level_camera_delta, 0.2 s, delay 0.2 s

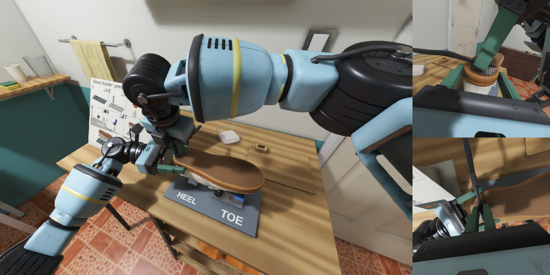R -79 287 300, 7 97 25, 92 3 -38, 12. L -66 325 295, 99 1 -14, -14 2 -99, 76. Base. Camera 466, 0 64 77, 100 0 0

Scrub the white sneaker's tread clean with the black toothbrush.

R512503525500500500488 L500500500500500500490 B500500500
